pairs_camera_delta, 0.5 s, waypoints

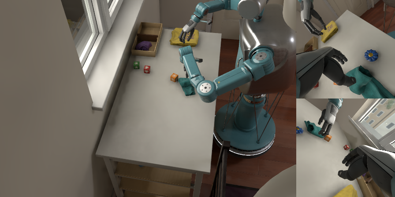R 252 -387 2010, -9 71 70, -82 34 -45, 26, tips 15 26 124, 21 67 125, 4 68 126. L 241 -162 1878, 4 80 60, -8 60 -80, 61, tips 15 -9 124, 21 -84 125, 4 -85 125. Base. Camera 1423, -6 -64 -77

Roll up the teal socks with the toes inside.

R: position x=+0 y=+0 z=+0 grip=+1 thumb thumb_x=+0 thumb_y=+0 thumb_z=+0 index index_x=+0 index_y=+0 index_z=+0 middle middle_x=+0 middle_y=+0 middle_z=+0 | L: position x=+6 y=+24 z=+22 rotation rx=+0.6 ry=+5.9 rz=+7.2 grip=-11 thumb thumb_x=+0 thumb_y=-6 thumb_z=+0 index index_x=+0 index_y=+7 index_z=+0 middle middle_x=+0 middle_y=+6 middle_z=+0 | base forward=+0 left=+0 turn_left=+0.0
